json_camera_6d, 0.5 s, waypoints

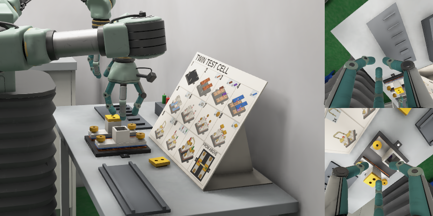R -111 12 1560, -4 96 26, -86 11 -50, 54, tips 0 -35 146, 31 18 146, -31 17 147. L -209 -119 1827, -4 96 27, 94 -5 32, 21, tips 0 19 147, 16 -9 147, -16 -9 147. Base. Camera 535, 4 -96 -27
{"right": {"position": [-0.111, 0.012, 1.560], "rotation": [0.512, 0.244, -0.824, -0.858, 0.106, -0.502], "gripper": 0.054, "thumb": [0.000, -0.035, 0.146], "index": [0.031, 0.018, 0.146], "middle": [-0.031, 0.017, 0.147]}, "left": {"position": [-0.209, -0.119, 1.827], "rotation": [-0.326, -0.266, 0.907, 0.945, -0.048, 0.325], "gripper": 0.021, "thumb": [0.000, 0.019, 0.147], "index": [0.016, -0.009, 0.147], "middle": [-0.016, -0.009, 0.147]}, "base": [0.000, 0.000, 0.000]}

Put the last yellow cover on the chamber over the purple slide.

{"right": {"position": [-0.034, 0.047, 1.465], "rotation": [-0.218, 0.251, -0.943, -0.975, -0.096, 0.200], "gripper": 0.055, "thumb": [0.000, -0.035, 0.146], "index": [0.030, 0.017, 0.146], "middle": [-0.031, 0.017, 0.147]}, "left": {"position": [-0.209, -0.119, 1.826], "rotation": [-0.325, -0.268, 0.907, 0.945, -0.048, 0.325], "gripper": 0.022, "thumb": [0.000, 0.019, 0.147], "index": [0.017, -0.009, 0.147], "middle": [-0.017, -0.010, 0.146]}, "base": [0.000, 0.000, 0.000]}
